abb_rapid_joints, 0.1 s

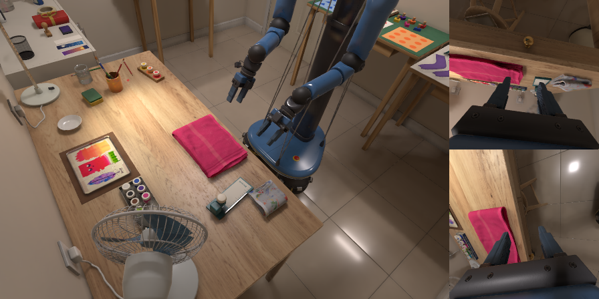R joints -28 6 93 -13 -76 -62, 528 -26 851, 45 1 -89, -89 -1 -45, 58. L joints 1 -6 95 0 -38 -1, 563 225 834, 76 1 -64, -1 100 1, 55. Torso joints 727. Base. Camera 1182 718 1656, -41 -50 -76, -81 59 5
T_ROB_R: MoveAbsJ [-28.4,6.2,93.3,-12.5,-75.7,-61.8], vmax, fine, tool0;
T_ROB_R: g_MoveTo 58.4;
T_ROB_L: MoveAbsJ [1.2,-6.4,94.5,0.3,-38.2,-1.1], vmax, fine, tool0;
T_ROB_L: g_MoveTo 54.9;
Set_torso [726.6];
Set_base [0.0,0.0,0.0];

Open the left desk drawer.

T_ROB_R: MoveAbsJ [-28.4,6.6,97.4,-12.3,-80.2,-62.8], vmax, fine, tool0;
T_ROB_L: MoveAbsJ [1.2,-6.5,95.4,0.3,-39.0,-1.1], vmax, fine, tool0;
Set_torso [701.8];
Set_base [0.2,0.2,0.0];
